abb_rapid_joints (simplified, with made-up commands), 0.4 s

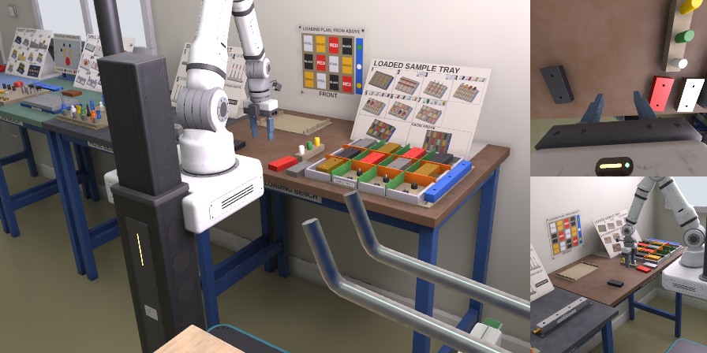R joints -16 25 132 -1 23 16, 426 103 82, 0 -1 -100, 1 -100 1, 54. Torso joints 555. Base. Camera -914 -978 673, 71 58 -40, 61 -79 -6
MoveAbsJ [-15.9,24.8,132.4,-1.2,22.7,16.4], v10, fine, tool0;
g_MoveTo 53.8;
Set_torso [554.9];
Set_base [0.0,0.0,0.0];

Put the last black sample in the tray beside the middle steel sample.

MoveAbsJ [-28.4,28.5,125.2,-0.3,25.9,27.3], v300, fine, tool0;
